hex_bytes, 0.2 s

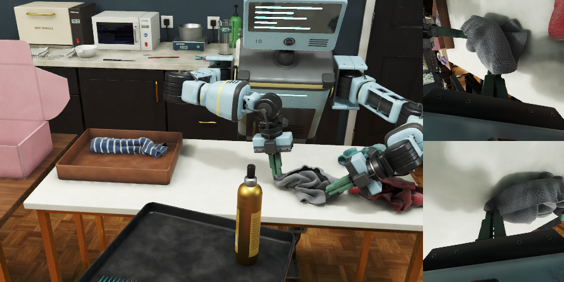R 205 628 1112, 18 98 -11, 92 -21 -33, 4. L 344 623 1004, -74 63 24, 55 77 -32, 3. Base. Camera 1477, 0 43 90, 100 -1 0

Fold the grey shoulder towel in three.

8047D37016FF7E66B1F7084074576B8397E38EEF89800800800
